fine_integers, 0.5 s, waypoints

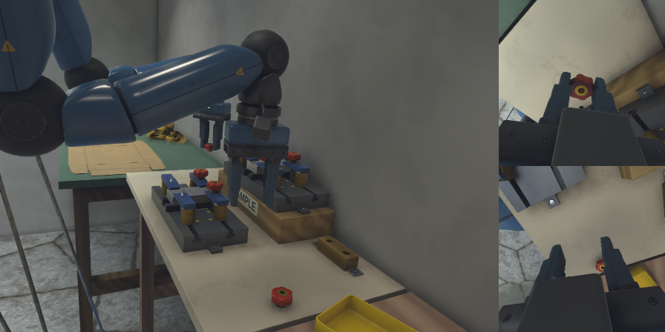R 410 -211 838, 0 1 -100, 97 -23 0, 48. L 509 240 821, 0 1 -100, 64 -77 -1, 30. Base. Camera 142 -702 1046, 45 85 -27, 89 -45 8
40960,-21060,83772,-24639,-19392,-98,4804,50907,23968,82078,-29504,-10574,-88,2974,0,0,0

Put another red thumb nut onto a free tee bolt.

40813,-32125,81178,-20388,-23903,63,4804,41911,13237,81983,-22105,-22239,27,0,13,14,1
